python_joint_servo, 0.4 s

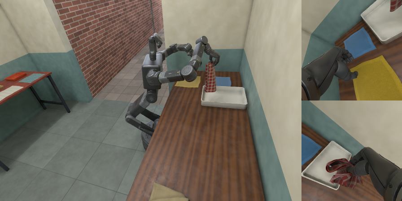R joints 110 25 -68 88 66 -107 66, 548 -109 367, 0 0 -100, 98 -20 0, 0, tips 18 35 126, 22 51 126, 2 47 125, -12 44 120, -27 49 109. L joints 92 61 -70 125 71 -89 56, 440 231 203, -8 4 -100, -99 9 8, 43, tips 15 -18 124, 21 -76 126, 4 -76 126, -13 -76 122, -28 -78 109. Torso joints 252. Base. Camera 253 -1438 986, -17 80 -58, 98 12 -13
right.servo_j([1.917, 0.443, -1.193, 1.536, 1.153, -1.860, 1.146])
right.gripper.move(0.000)
right.move_thumb(0.018, 0.035, 0.126)
right.move_index(0.022, 0.051, 0.126)
right.move_middle(0.002, 0.047, 0.125)
right.move_ring(-0.012, 0.044, 0.120)
right.move_little(-0.027, 0.049, 0.109)
left.servo_j([1.602, 1.063, -1.227, 2.185, 1.232, -1.554, 0.976])
left.gripper.move(0.043)
left.move_thumb(0.015, -0.018, 0.124)
left.move_index(0.021, -0.076, 0.126)
left.move_middle(0.004, -0.076, 0.126)
left.move_ring(-0.013, -0.076, 0.122)
left.move_little(-0.028, -0.078, 0.109)
torso.move(0.252)
base.move(0.000, 0.000, 0.000)

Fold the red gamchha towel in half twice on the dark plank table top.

right.servo_j([1.916, 0.437, -1.195, 1.528, 1.152, -1.857, 1.143])
right.move_thumb(0.020, 0.076, 0.106)
right.move_index(0.019, 0.029, 0.115)
right.move_middle(0.005, 0.037, 0.119)
right.move_ring(-0.011, 0.043, 0.119)
right.move_little(-0.027, 0.050, 0.109)
left.servo_j([1.599, 1.064, -1.229, 2.180, 1.230, -1.549, 0.970])
left.move_index(0.021, -0.076, 0.125)
left.move_middle(0.004, -0.075, 0.126)
left.move_little(-0.028, -0.077, 0.109)
base.move(0.004, 0.003, 0.002)
